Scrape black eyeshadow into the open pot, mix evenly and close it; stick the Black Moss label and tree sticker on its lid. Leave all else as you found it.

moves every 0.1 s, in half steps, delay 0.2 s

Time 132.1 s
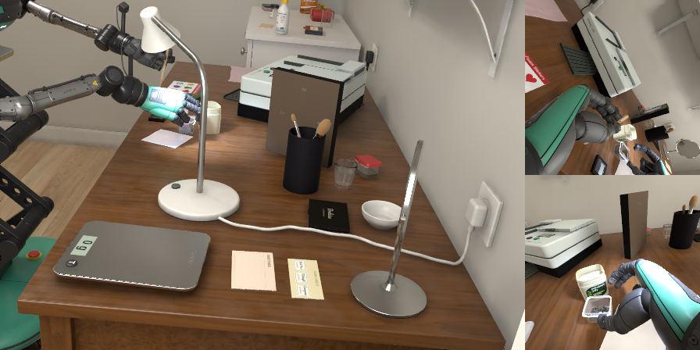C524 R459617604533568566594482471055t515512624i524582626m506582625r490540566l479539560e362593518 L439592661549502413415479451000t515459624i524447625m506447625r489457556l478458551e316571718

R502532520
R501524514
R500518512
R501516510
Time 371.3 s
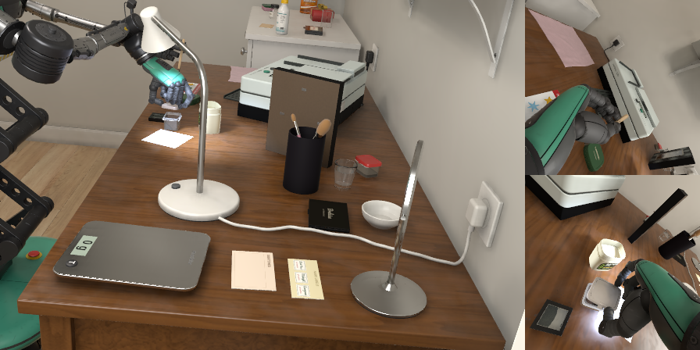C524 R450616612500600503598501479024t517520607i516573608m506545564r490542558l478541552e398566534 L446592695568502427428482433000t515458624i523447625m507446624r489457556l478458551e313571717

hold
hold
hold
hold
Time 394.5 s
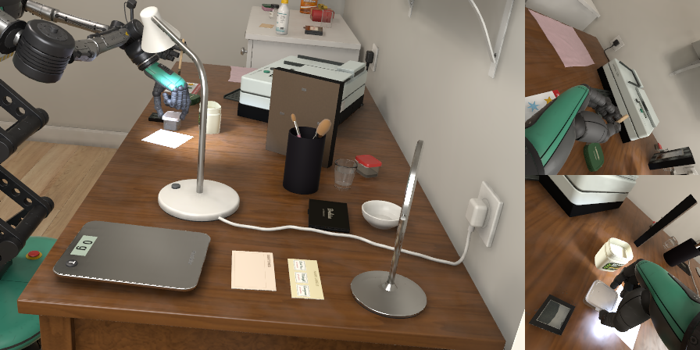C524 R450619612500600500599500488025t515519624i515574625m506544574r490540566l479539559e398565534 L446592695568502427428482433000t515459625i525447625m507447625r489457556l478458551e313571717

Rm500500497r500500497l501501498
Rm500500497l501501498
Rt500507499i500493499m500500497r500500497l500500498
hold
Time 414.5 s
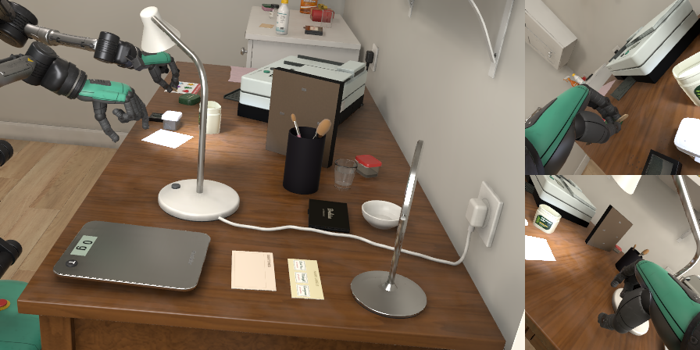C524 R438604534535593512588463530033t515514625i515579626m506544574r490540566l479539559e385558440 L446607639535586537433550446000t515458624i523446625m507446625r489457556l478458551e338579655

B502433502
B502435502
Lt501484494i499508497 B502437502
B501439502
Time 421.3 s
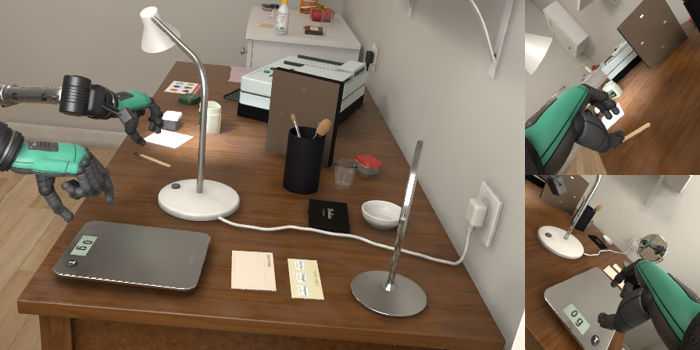C524 R439604452535593513587463531033t515514625i515579626m506544574r490540566l479539559e388558354 L447607549523586545449550430027t515474625i524432625m506432625r490460566l479461560e349591554

Lt500528501i495471501m499521470
Lt500532498i495470497m500518459
Lt500523496i494481495m501508466
Lm501503484
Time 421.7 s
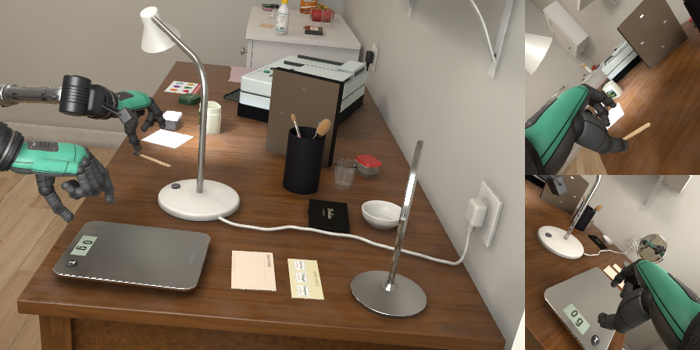C524 R439604452535593513587463531033t515514625i515579626m506544574r490540566l479539559e388558354 L447607549523586545449550430050t515495627i520408628m505452602r490460566l479461560e349591554

Lm501501494
Lm500500497
hold
hold
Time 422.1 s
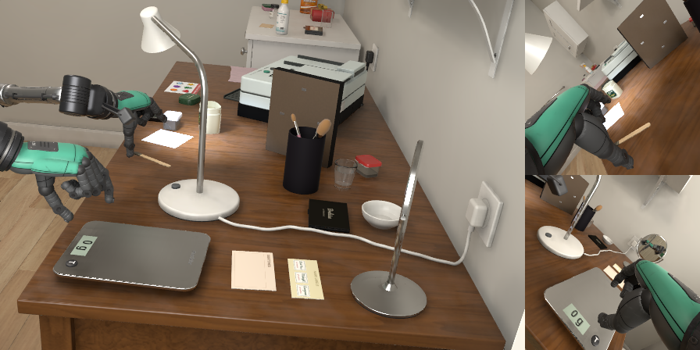C524 R439604452535593513587463531033t515514625i515579626m506544574r490540566l479539559e388558354 L447607549523586545449550430069t515512623i516399625m506457577r490460566l479461560e349591554

hold
hold
hold
hold
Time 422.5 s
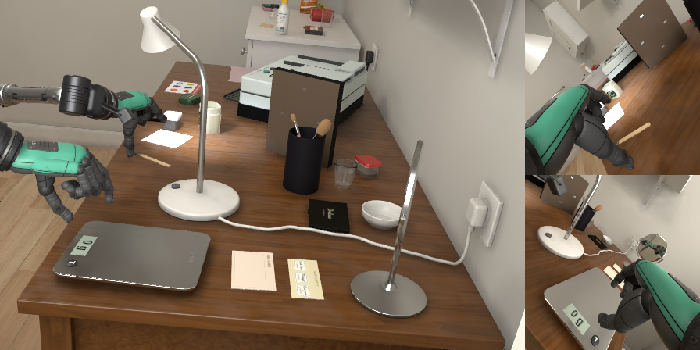C524 R439604452535593513587463531033t515514625i515579626m506544574r490540566l479539559e388558354 L447607549523586545449550430069t515512623i516399625m506457575r490460566l479461560e349591554

hold
hold
hold
hold
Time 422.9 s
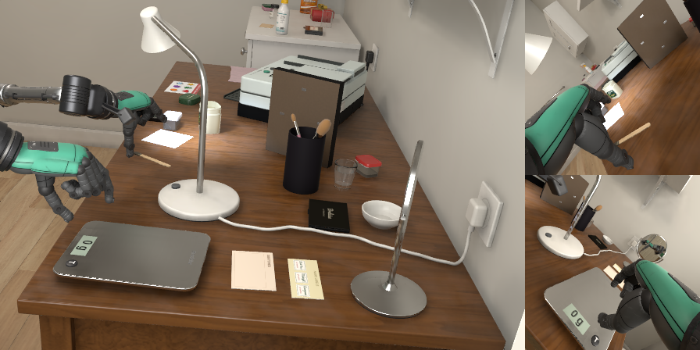C524 R439604452535593513587463531033t515514625i515579626m506544574r490540566l479539559e388558354 L447607549523586545449550430069t515512623i516399625m506457575r490460566l479461560e349591554

hold
hold
hold
hold
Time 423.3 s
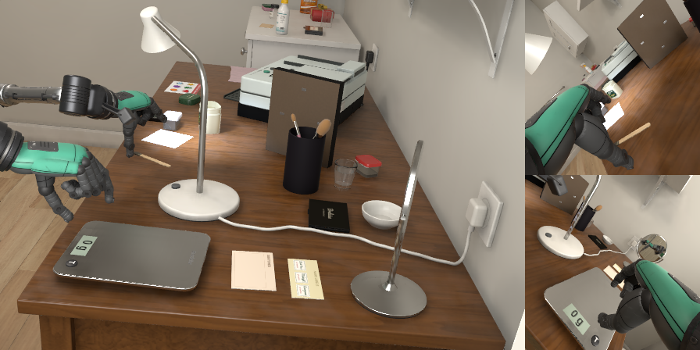C524 R439604452535593513587463531033t515514625i515579626m506544574r490540566l479539559e388558354 L447607549523586545449550430069t515512623i516399625m506457575r490460566l479461560e349591554

hold
hold
hold
hold
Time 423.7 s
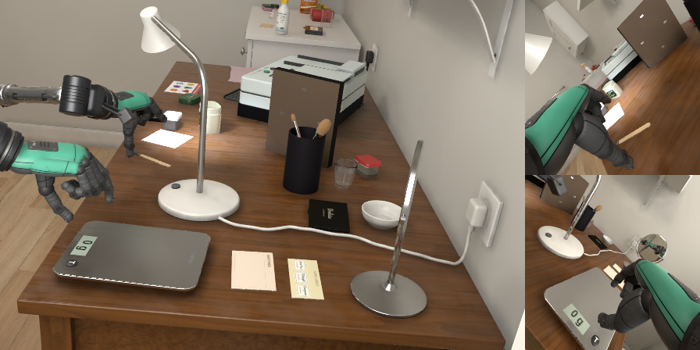C524 R439604452535593513587463531033t515514625i515579626m506544574r490540566l479539559e388558354 L447607549523586545449550430069t515512623i516399625m506457575r490460566l479461560e349591554

hold
hold
hold
hold
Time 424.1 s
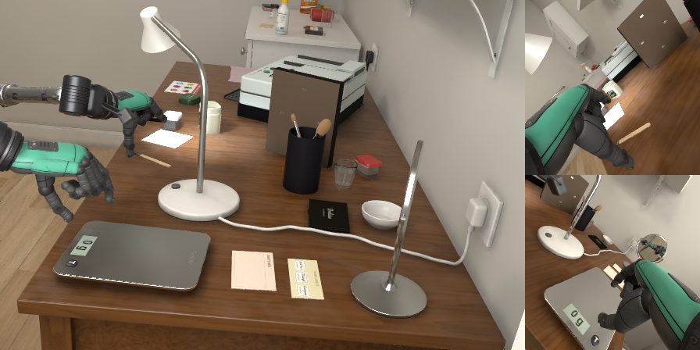C524 R439604452535593513587463531033t515514625i515579626m506544574r490540566l479539559e388558354 L447607549523586545449550430069t515512623i516399625m506457575r490460566l479461560e349591554

R536488502509496512500t500506500i500494500 L500492456495512504500t500489501i499505500
R573474505517492523500t500511500i500488500 L499484414490526510500t500484501i499510500e514506487
R588466504522490526500t500512500i500489500 L498482400489530512500t500485498i500509500e519506483
R587466506522488526500t501511498i501488498m500500499r500500499 L499484398488530514500t500488492i500505498e523510476
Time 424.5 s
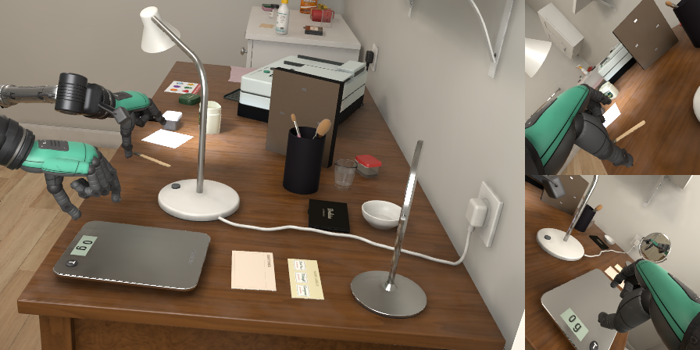C524 R444603453529594517589467531029t515517625i515576626m507544574r490540566l479539559e388557354 L447606543524588541444547432061t515506624i515403626m506457575r490460566l479461560e349592553

R587466506522488526500t500500499i500497500m499500500r500500501 L499484398488530514500t501488484i500507490e527512469
R588466507523490527500t500501499i500497499 L500484401488530514500t501490486i501511483e528510468
R589466505523490527500t501514496i502485495m500500499r500500499l500501499 L501482402486530513500t500496491i501510484e530510464
R589466505522490526500t500499501i500502500m500500501r500499500l500501500 L505482404487530511500t500496496i500502492e534508462
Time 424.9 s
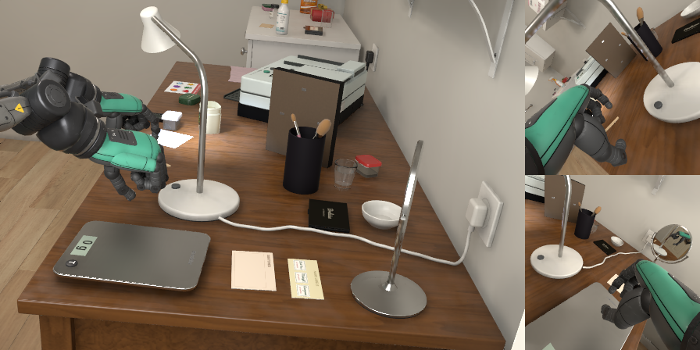C524 R462596455508594534592480534014t515526623i516565625m506544574r490540566l479539559e393548356 L446603520523593528426535443036t516487613i515416620m506457575r490460566l479461560e354594548

R589466505523492525500t500500501i499500500r500500499 L512482410487530511500i500503497e538506462
R588464507523492525500t499493503i498510503m500500501r500500501l500500501 L523480421487530511500t500494499i501505499m500500498r500500499l500500499
R578472505519492523500t500497501i499505501 L528482440490524510500t500499500i500501499m500500499r499500500l501500500
R566476506517494519500 L530484455491518508500i500501500
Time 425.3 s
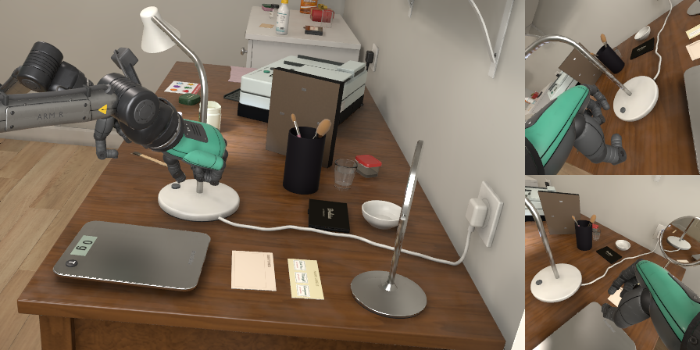C524 R481589456487586549592492538009t515529624i516562624m506544574r490540566l478540559e401544366 L448599499519597515412524459027t516482606i516423608m506457575r490460566l479461560e362596539

R553482505514494515500 L533484463492514507500i500499500m500500501
R529490503509496508500 L543482465493514505500
R509498501503500502500 L556478467494516506500
R502500497 L567476472494516506500r501500500
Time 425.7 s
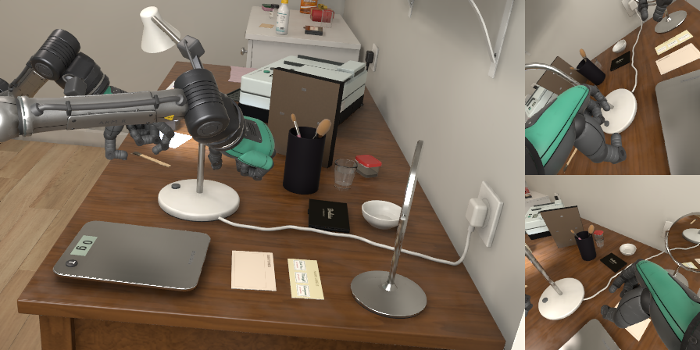C524 R494584458473577558590500543014t515527624i515567625m506544574r490540566l478539560e407546385 L455596489514599507406516471026t516481607i516425607m506457574r490460566l479461560e371595532

L574474476493516505500
L578474480493516505500
L580476481493514505500e556454484
L581476484493514505500e559442497
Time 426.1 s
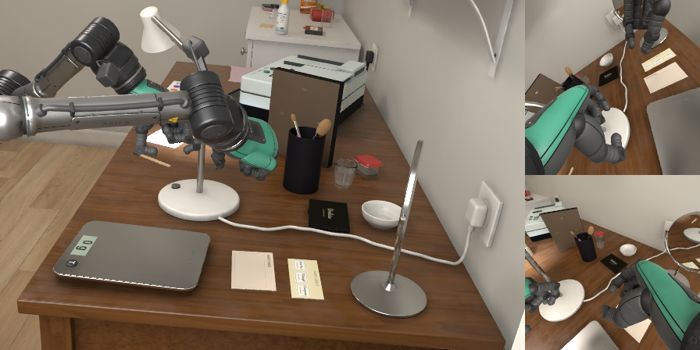C524 R494584458473576559591500542014t515527624i515567625m506544574r490540566l478539560e408546387 L470590482510600501402510482026t516482607i516424607m506457574r490460566l479461560e382589525

L582474485493516505500e560432504
L582474485494516503500e557426498
L575474486494512503500e547428495
L543484493495506501500e526456499
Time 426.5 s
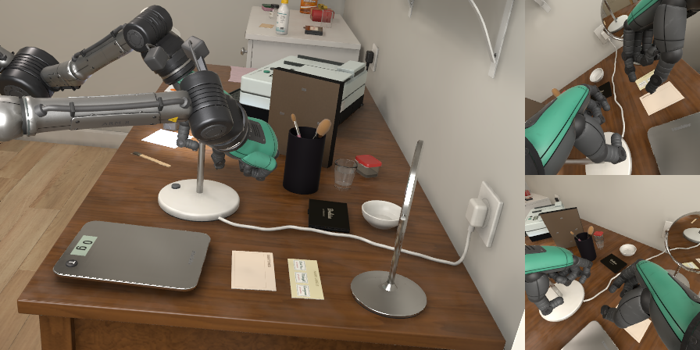C524 R494584458473576558591500542014t515527624i515567625m506544574r490540566l478539560e408546387 L487585478504600496400504493026t516482607i516424607m506457574r491460566l479461560e395577523

hold
L501500503499500497500
L499498502
hold
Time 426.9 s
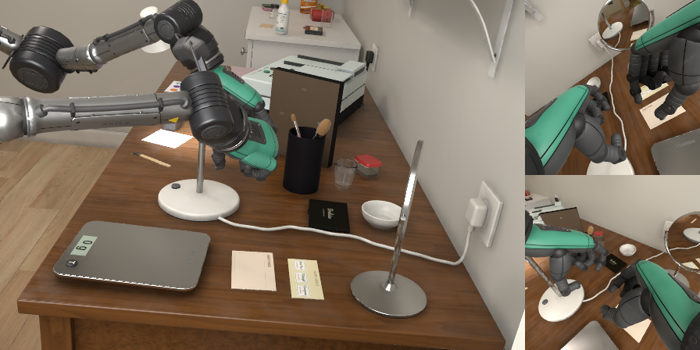C524 R494584458473576558591500542014t515527624i515567625m506544574r490540566l478539560e408546387 L495583476502600493400502498026t516482607i516424607m506457574r491460566l479461560e402566522

hold
hold
R501498498
hold
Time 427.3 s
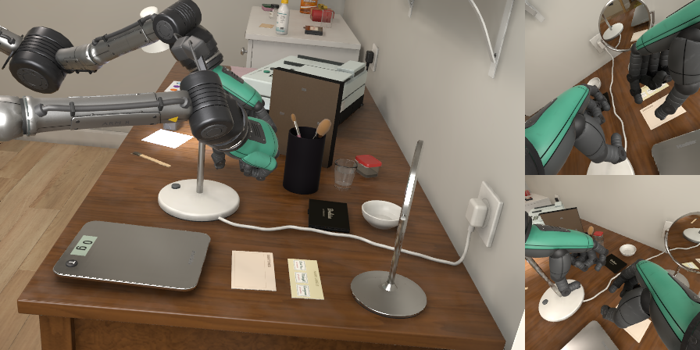C524 R494584458473576558591500542014t515527624i515567625m506544574r490540566l478539560e408546387 L495583477503600493400503498026t516482607i516424607m506457574r491460566l479461560e402567522

hold
R497500501
B502499500
B508496500
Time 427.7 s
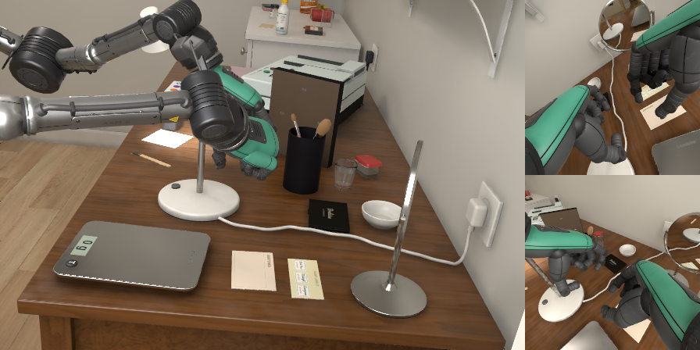C524 R494584458473576558591500542014t515527624i515567625m506544574r490540566l478539560e408546388 L495583477503600493400503498026t516482607i516424607m506457574r491460566l479461560e402567522

B513493500
B512493500
B507496500
hold
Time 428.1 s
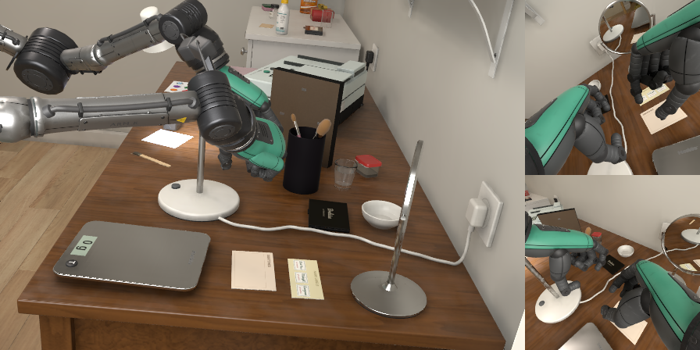C524 R498584456473577558591500542014t515527624i515567625m506544574r490540566l478539560e411546386 L499582475503600493400503498026t516482607i516424607m506457574r491460566l479461560e405567520

B501500500
B501499500
B503498500
R505504496 B504498500
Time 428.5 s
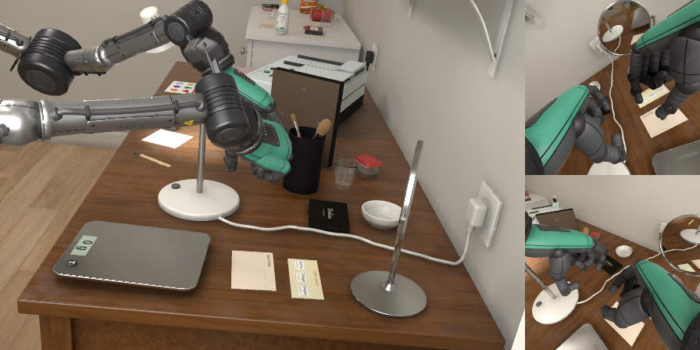C524 R499583455473577558591500542014t515527624i515567625m506544574r490540566l478539560e413546385 L500582474503600493400503498026t516482607i516424607m506457574r491460566l479461560e407567519

B504498500
B505497500
B506497500
B506497500
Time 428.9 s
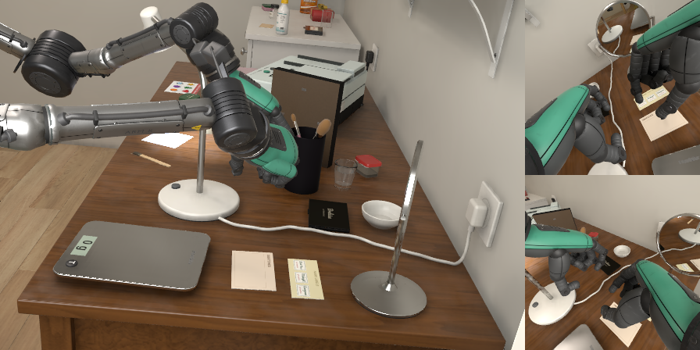C524 R501584454473576558591500542014t515527624i515567625m506544574r490540566l478539560e414546384 L502583473503600493400503498026t516482607i516424607m506457574r491460566l479461560e408567518

B506496500
B507496500
B508496500
B509496500
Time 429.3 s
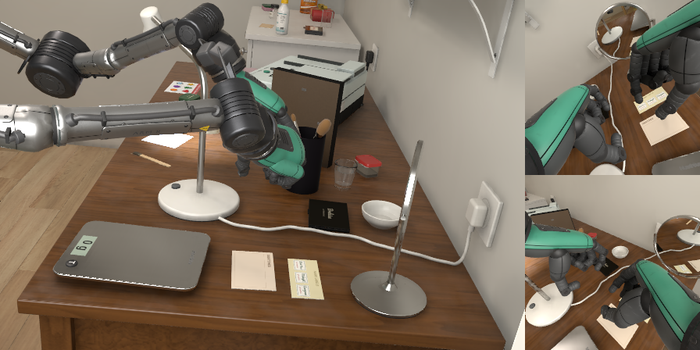C524 R504584452473576558591500542014t515527624i515567625m506544574r490540566l478539560e417546382 L505583471503600493400503498026t516482607i516424607m506457574r491460566l479461560e411567517

B509495500
B509495500
B509495500
B509495500
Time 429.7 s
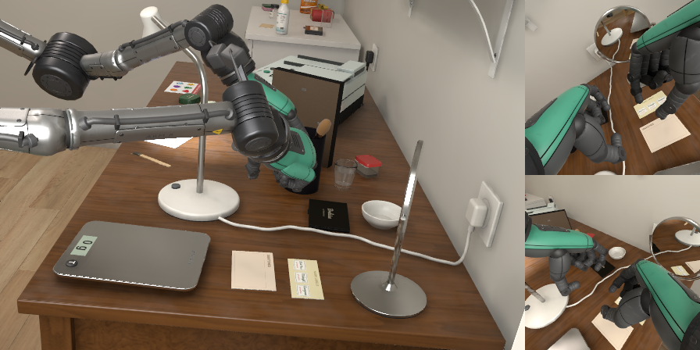C524 R508584450473576558591500542014t515527624i515567625m506544574r490540566l478539560e421546380 L508583469503600493400503498026t516482607i516424607m506457574r491460566l479461560e414567515

B509495500
B510495500
B510495500
B509495500
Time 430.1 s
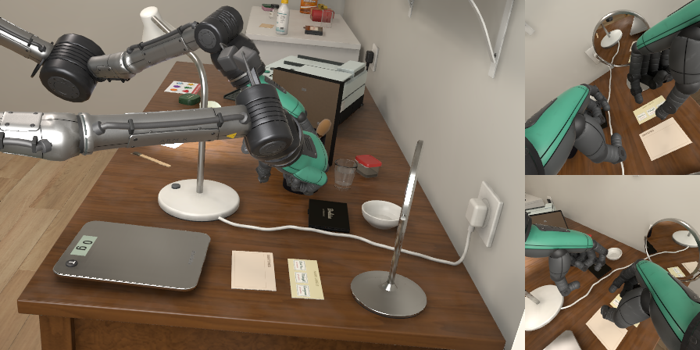C524 R511584448473576558591500542014t515527624i515567625m506544574r490540566l478539560e425546378 L512582467503600493400503498026t516482607i516424607m506457574r491460566l479461560e418567513

B509495500
B509495501
B508495500
B508496500
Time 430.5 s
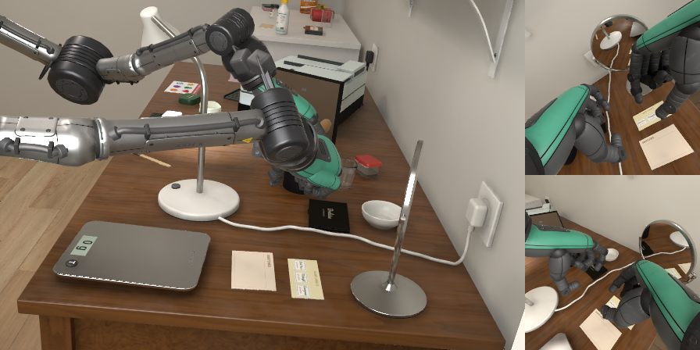C524 R516584446473576558591500542014t515527624i515567625m506544574r490540566l478539560e429546376 L516582465503600493400503498026t516482607i516424607m506457574r491460566l479461560e423567511

B508496500
B507496500
B506497500
B505497500
